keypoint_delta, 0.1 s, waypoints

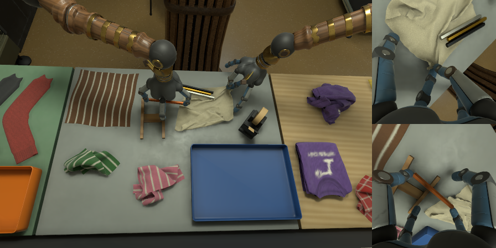R -35 748 404, 0 100 0, 100 0 -8, 145, tips 0 -81 179, 72 0 178, 0 84 179, -73 0 179. L 264 765 501, -37 93 0, -92 -37 -10, 0, tips 0 11 182, 116 0 177, -2 -4 181, -115 0 177. Base. Camera 800, 6 93 37, 100 -7 0

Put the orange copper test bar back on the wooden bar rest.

R485498494516501505484501496t500507500i500500500m500489500r500500500 L500500500t500468479i500500500m501541472r500500500 B500499500
